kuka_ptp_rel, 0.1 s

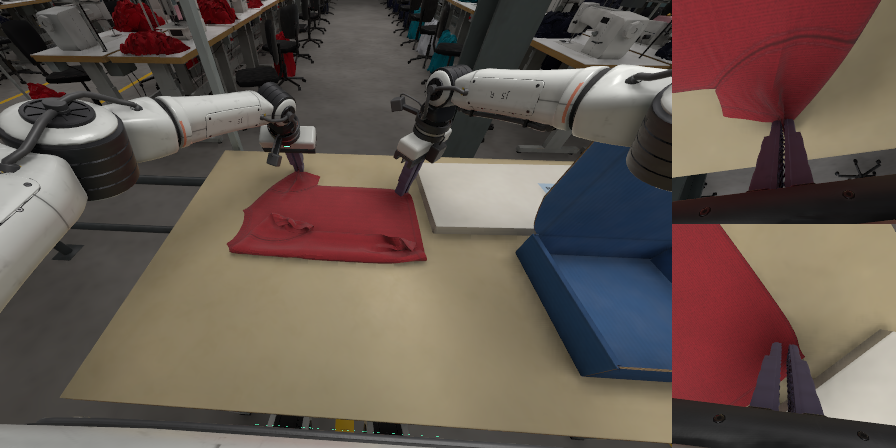R joints 101 15 -119 50 -63 70 -15, 640 -147 848, 10 9 -99, 70 -71 0, 8. L joints 92 12 -109 46 -94 55 -141, 739 144 839, 47 0 -88, 0 100 0, 3. Torso joints 291. Base. Head 3 49. Camera 148 4 1258, 66 3 -75, 5 -100 0

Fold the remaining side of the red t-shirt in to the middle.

R: PTP_REL {A1 -0.22, A2 -1.55, A3 -0.16, A4 -2.73, A5 0.26, A6 2.41, A7 -0.96}
R: GRIP(42.3)
L: GRIP(2.3)
